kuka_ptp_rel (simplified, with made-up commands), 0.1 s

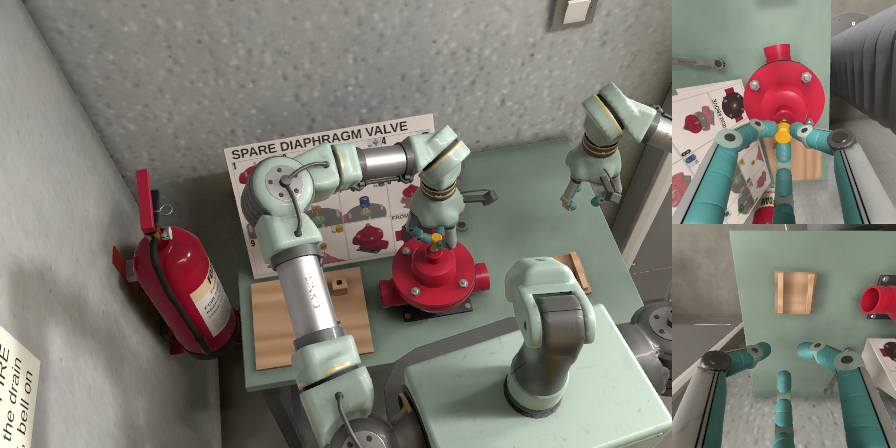R joints 76 63 -66 113 -138 129 131, 435 -348 200, 0 0 -100, 63 78 0, 34, tips 0 -26 147, 22 13 147, -22 13 146. L joints 111 5 -108 98 -96 87 -106, 433 -45 224, 0 1 -100, -98 -22 0, 15, tips 0 15 146, 15 -8 146, -12 -7 146. Torso joints 386. Camera -220 238 1307, 57 -9 -82, -29 -95 -10

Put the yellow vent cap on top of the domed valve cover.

L: PTP_REL {A1 -0.26, A2 0.42, A3 -0.01, A4 0.92, A5 -0.74, A6 -0.86, A7 1.09}
L: GRIP(0.2)
L: SET_thumb({thumb_x 0.0, thumb_y -1.5, thumb_z -1.4})
L: SET_index({index_x -2.3, index_y 1.2, index_z -2.5})
L: SET_middle({middle_x 1.6, middle_y 0.9, middle_z -1.5})
